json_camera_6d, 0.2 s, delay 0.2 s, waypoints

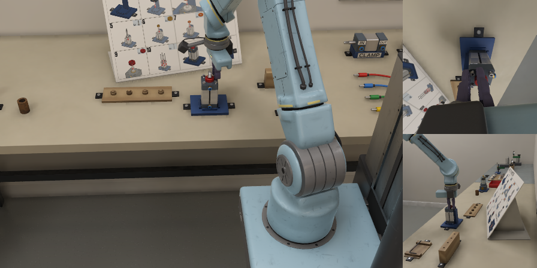R 41 -179 1411, 0 75 66, 27 63 -72, 11. Camera 901, 1 -75 -66
{"arm": {"position": [0.041, -0.179, 1.411], "rotation": [0.962, -0.180, 0.207, 0.274, 0.634, -0.723], "gripper": 0.011}}

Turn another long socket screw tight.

{"arm": {"position": [0.036, -0.180, 1.412], "rotation": [0.411, -0.597, 0.689, 0.912, 0.274, -0.307], "gripper": 0.013}}
